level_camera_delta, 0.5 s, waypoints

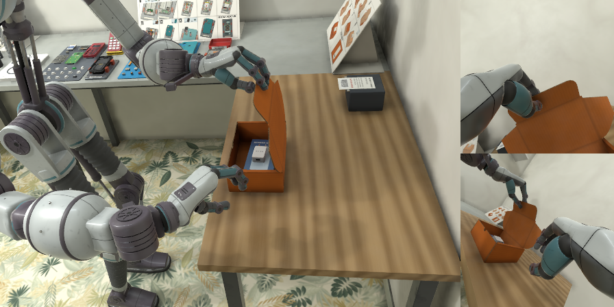R -75 656 675, 56 70 43, 56 -71 43, 39, tips 21 28 153, 30 87 155, 6 88 155. L 18 525 928, 74 60 -29, -61 79 8, 0, tips 22 -50 152, 30 -67 155, 5 -67 153. Base. Camera 1531, -7 62 78, 99 11 0

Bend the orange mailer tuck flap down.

R501501500500500500501t500499500i500500500 L508525499496500469500t504471486i499526488m501510495 B500500500
